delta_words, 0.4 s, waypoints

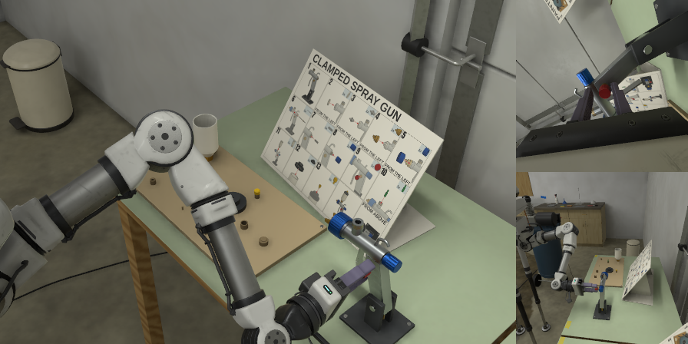R 181 884 756, 77 -1 64, -18 96 23, 33. Base. Camera 1030, 0 65 76, 100 1 0

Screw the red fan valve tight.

R down 2 away 1 tipnear 30 tipright 25 close 1 B500500500
